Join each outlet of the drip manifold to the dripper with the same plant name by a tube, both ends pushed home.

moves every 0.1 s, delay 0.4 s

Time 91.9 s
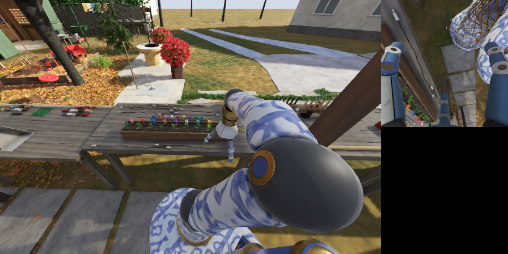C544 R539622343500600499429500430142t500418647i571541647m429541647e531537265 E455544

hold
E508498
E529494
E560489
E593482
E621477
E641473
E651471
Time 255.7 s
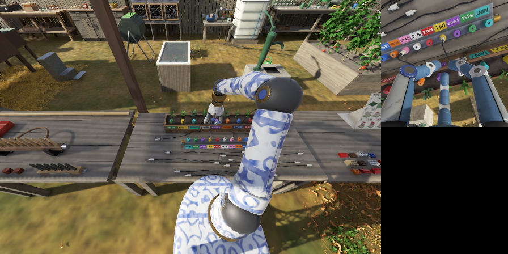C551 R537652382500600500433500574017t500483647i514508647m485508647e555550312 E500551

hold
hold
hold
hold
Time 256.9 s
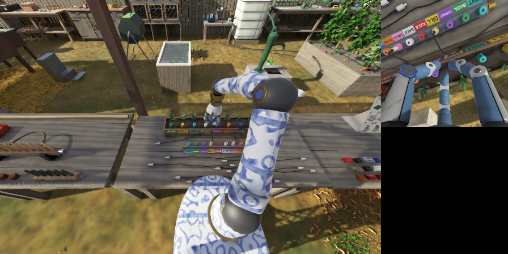C551 R534653381498600496440502580017t500483647i514508647m485508647e553552315 E500551

R468508499487520512500
R467507499487519512500
R467505498486519512500
R467504498486519511500
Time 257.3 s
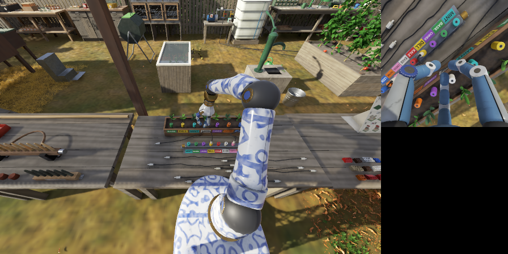C551 R520657380485597482470513594017t500483647i514508647m485508647e550559322 E500551

R466504498485520510500
R465504498484521508500
R465504498483521506500
R466504498484522504500
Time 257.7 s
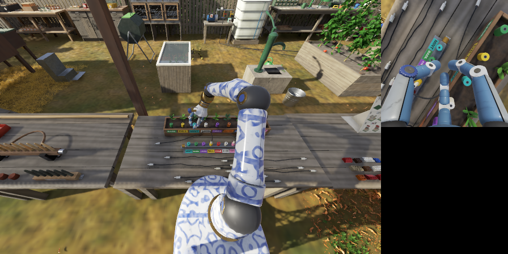C551 R505660380463588471494529595017t500483647i514508647m485508647e551567329 E500551

R465505498484524502500
R464510497483526499500
R462515497483527497500
R461520497484529495500
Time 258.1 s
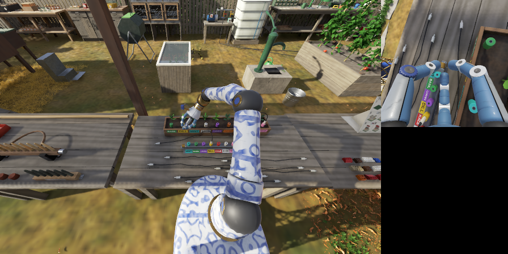C551 R492661379445577466515549586017t500483647i514508647m485508647e550574334 E500551

R461524496485530493500
R461528496487529493500
R464532496489526494500
R474531496494517496500
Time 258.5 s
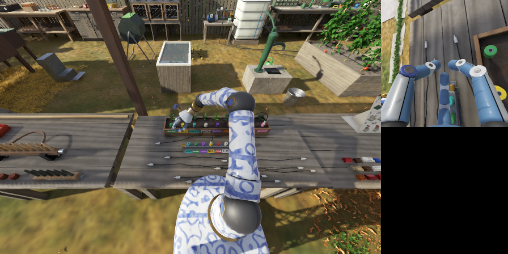C551 R476664378433568470542568560017t500483647i514508647m485508647e545577335 E500551

R486526497
R495515499
R499505500
hold
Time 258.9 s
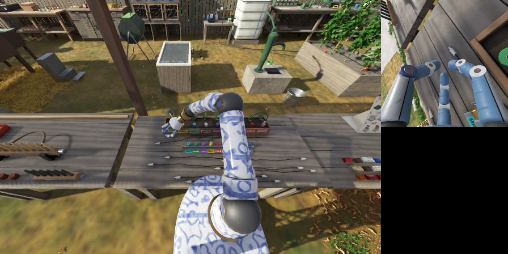C551 R459675377430569484566572521017t500483647i514508647m485508647e535579337 E500551

hold
R494507498
R487515496500499500500
R480522495500498500500
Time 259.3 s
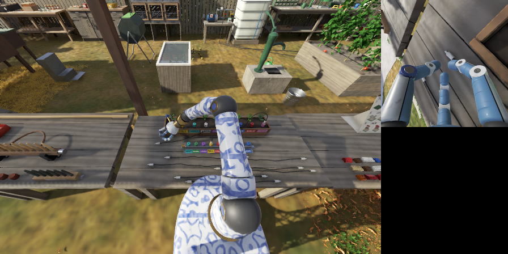C551 R453684376430570488569571511017t500483647i514508647m485508647e533583338 E500551

R478526495500498500500
R480526495500498500500
R485524496
R492520498
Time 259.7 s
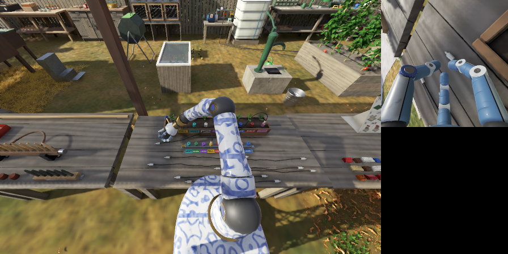C551 R450688375430570488569571512017t500483647i514508647m485508647e531585339 E500551

R496515499
R499510500
R500507499
Ri500502500m500502500
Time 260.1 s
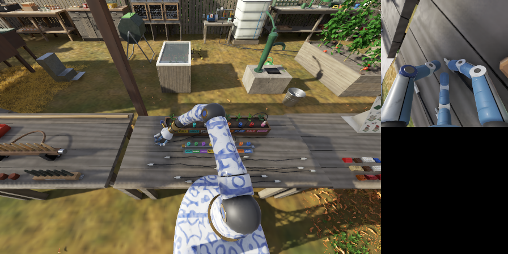C551 R442699373431570485569571514017t500483647i514508647m485508647e524596341 E500551

Ri500504500m500504501
Ri500505501
Ri500506501m500506502
Rt500488500i489498499m512497498
